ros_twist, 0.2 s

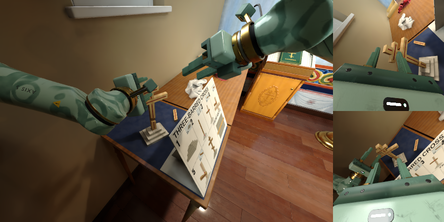R 495 -61 390, 51 58 -63, 44 -81 -39, 46. L 539 89 316, 93 -24 -27, -33 -27 -90, 46. Base. Camera 170 3 533, 75 3 -66, 4 -100 0

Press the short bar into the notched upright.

right_twist: {linear: {x: 0.000, y: 0.000, z: 0.000}, angular: {x: 0.00, y: 0.00, z: 0.00}}
right_gripper: {position: 0.046}
left_twist: {linear: {x: 0.027, y: 0.007, z: 0.030}, angular: {x: -0.36, y: 0.64, z: -0.06}}
left_gripper: {position: 0.046}
cmd_vel: {linear: {x: 0.000, y: 0.000}, angular: {z: 0.00}}
